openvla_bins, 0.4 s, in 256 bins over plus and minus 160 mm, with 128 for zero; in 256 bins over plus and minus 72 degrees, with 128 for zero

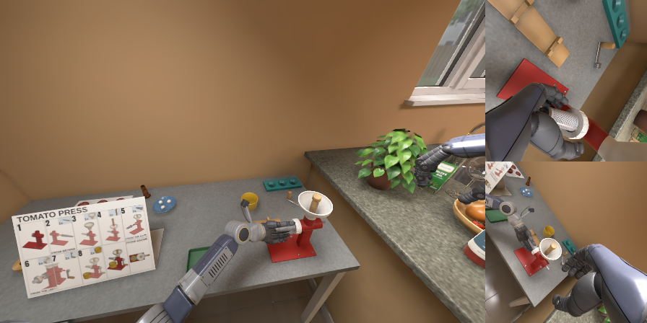R 399 53 319, 0 84 54, -56 -44 70, 42, tips 15 18 124, 21 76 125, 4 75 126, -12 76 122, -28 78 109. L 185 259 649, 99 -10 8, 2 -53 -85, 71, tips 16 -4 124, 21 -90 125, 4 -90 125, -13 -90 121, -27 -91 108. Base. Camera 723, 0 -84 -54

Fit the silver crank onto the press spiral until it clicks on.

127 128 127 128 128 128 112 128 128 128 128 128 128 128 128 128 128 128 128 128 128 128 69 130 123 136 131 138 187 127 128 128 128 128 128 128 128 128 128 128 128 128 129 129 128 128 128
